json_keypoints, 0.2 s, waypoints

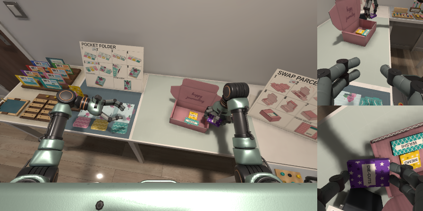R 464 -303 903, -1 0 -100, 57 82 0, 64, tips 0 -43 146, 12 39 147, -12 39 147. L 467 192 969, -1 -88 -47, -100 1 0, 34, tips 0 26 145, 12 -25 147, -12 -25 147. Base. Head 0 56. Camera 125 1 1545, 56 0 -83, 0 -100 0
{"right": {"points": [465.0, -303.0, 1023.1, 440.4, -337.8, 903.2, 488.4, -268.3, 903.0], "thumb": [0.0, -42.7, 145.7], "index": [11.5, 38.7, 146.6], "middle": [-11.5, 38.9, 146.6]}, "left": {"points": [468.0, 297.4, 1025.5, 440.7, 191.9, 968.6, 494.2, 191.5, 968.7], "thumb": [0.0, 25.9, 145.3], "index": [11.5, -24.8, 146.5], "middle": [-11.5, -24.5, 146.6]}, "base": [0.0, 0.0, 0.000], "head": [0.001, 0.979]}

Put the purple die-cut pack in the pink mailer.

{"right": {"points": [500.2, -261.7, 1022.1, 484.8, -293.0, 902.0, 516.1, -230.7, 902.1], "thumb": [0.0, -31.2, 144.7], "index": [11.5, 29.9, 145.6], "middle": [-11.5, 30.5, 145.7]}, "left": {"points": [467.8, 297.4, 1025.5, 440.5, 191.9, 968.7, 493.9, 191.5, 968.8], "thumb": [0.0, 26.2, 145.2], "index": [11.5, -24.7, 146.1], "middle": [-11.5, -24.4, 146.7]}}
